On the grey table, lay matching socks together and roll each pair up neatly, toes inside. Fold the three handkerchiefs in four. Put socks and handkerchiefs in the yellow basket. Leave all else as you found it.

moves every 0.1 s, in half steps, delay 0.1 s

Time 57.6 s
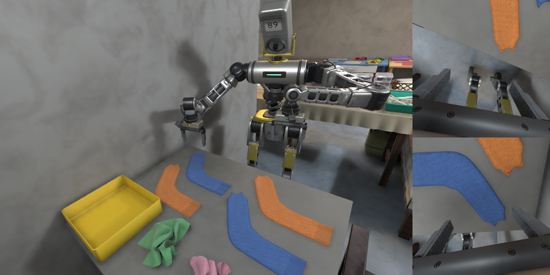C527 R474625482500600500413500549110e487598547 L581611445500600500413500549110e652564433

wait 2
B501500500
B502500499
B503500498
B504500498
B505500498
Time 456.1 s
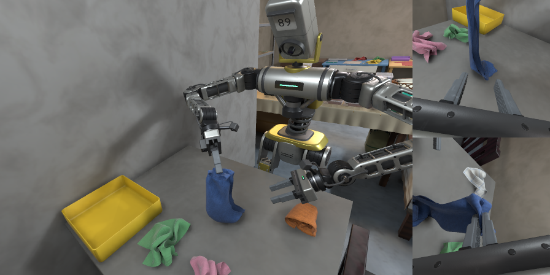C527 R503595375512559420498420440006e480564490 L544624376413546516520504598050e656564360

R490442479480504504500 L457520448491488513500
R492442477481504504500 L451524449491488513500
R494444477481502504500 L450524453491488513500
R496456483486502503500 L461520464491490511500
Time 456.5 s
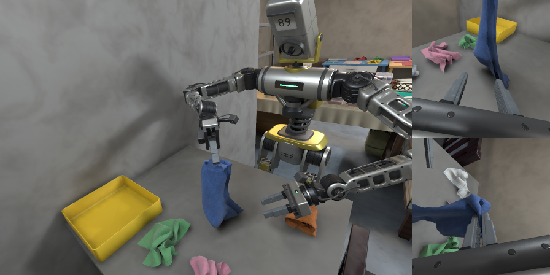C527 R501584372509549413499413451006e479563489 L536628367408539507512512599050e653577362

R497474490490502501500 L476512478
R500486496 L489504489498498504500
L496500496
hold
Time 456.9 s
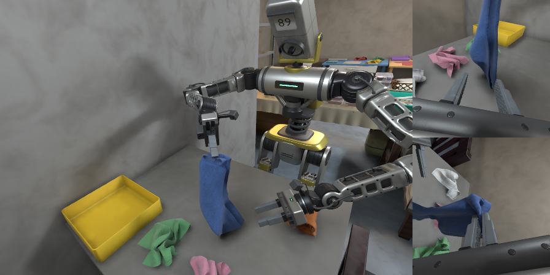C527 R501578369507542410499409458006e480562488 L530631361406534501507517598050e649585365

hold
hold
hold
hold
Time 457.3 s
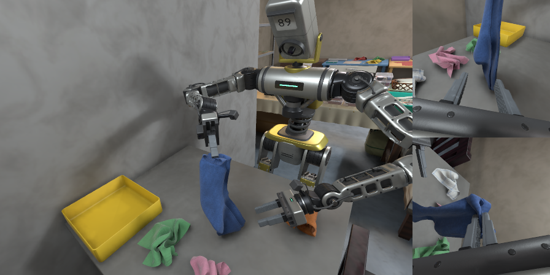C527 R501578369507542410499409458006e480562488 L530631361406534501507517598050e649585365

hold
hold
hold
hold
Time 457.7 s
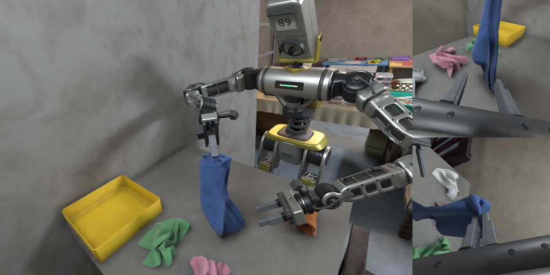C527 R501578369507542410499409458006e480562488 L530631361406534501507517598050e649585365

hold
hold
hold
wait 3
R500498500 L498500500458516500500
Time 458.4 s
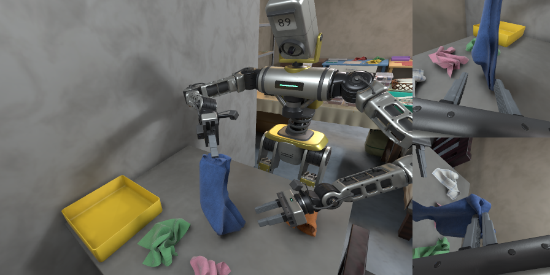C527 R501578369507542410499409458006e480562488 L530631361406534501507517598050e649585365

R500494498 L498500500414530500500
R500486498498500500500 L500500500397536502500
R500480498 L500500502397538502500
R500478500496500500500 L500500500395536502500
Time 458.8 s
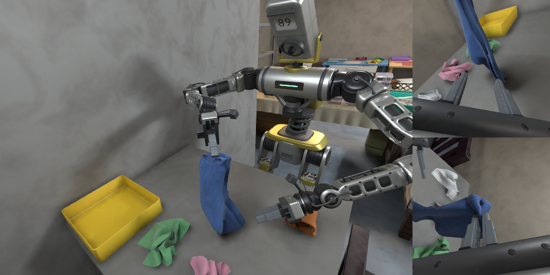C527 R501576369507542409499409458006e480562488 L530631362406534501523561576050e649585365

R500478500 L500500500395536502500
R500478500 L500500500398536500500
R500478498498500502500 L500500498398538500500
R500480498496500502500 L500500500397538502500
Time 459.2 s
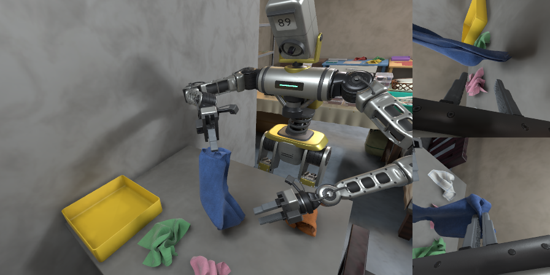C527 R501572369507540409499409459006e479560488 L530631362406533500533593514050e649586365

R500480498 L500500500397536502500
R500478498498502500500 L500500502397536502500
R500478498498502500500 L500500500397538502500
R500480500496500500500 L500500500398538500500
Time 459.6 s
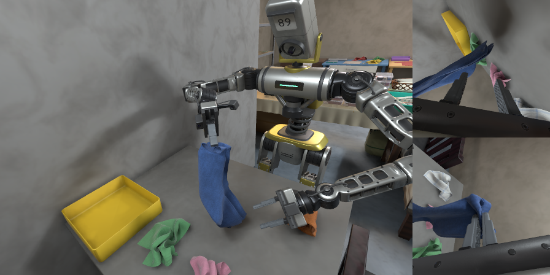C527 R501567368507539408500408461006e479559488 L530631361406533501523567430050e649586365

R500480500 L500500500397536502500
R498478500496500500500 L500500500397536502500
R500478498 L502502500397536502500
R500480498498502502500 L500498498395536502500
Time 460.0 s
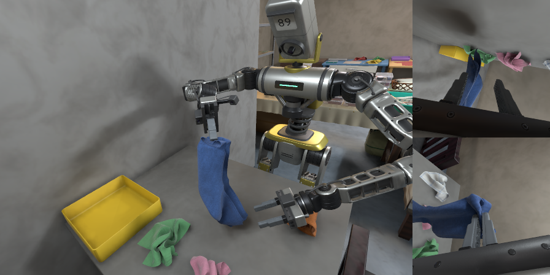C527 R501563368507537407499407463006e479557488 L530631362406533501498498400050e649586366

R500480498498502502500 L500500500398538500500
R500478498496500500500 L500500500398538500500
R500480498 L500500500397536502500
R500480500498500500500 L500500502397536502500
